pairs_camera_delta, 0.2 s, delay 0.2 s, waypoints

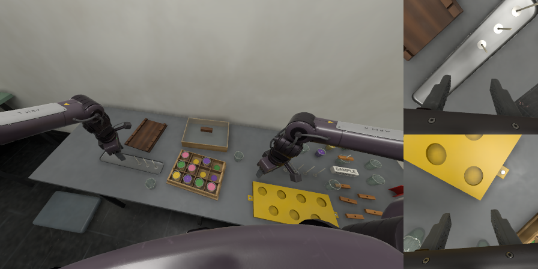R 275 163 631, 0 62 79, -92 31 -25, 58. L -382 87 692, 0 62 78, 45 70 -55, 58. Base. Head -9 52. Camera 1567, 0 -62 -79

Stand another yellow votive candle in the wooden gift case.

R: position x=+40 y=-8 z=+6 rotation rx=-0.1 ry=+9.9 rz=+12.8 | L: position x=+0 y=+0 z=+0 rotation rx=+0.5 ry=-0.4 rz=+0.3 | base forward=+0 left=+0 turn_left=+0.0 | head pan=+0.1 tilt=+0.0
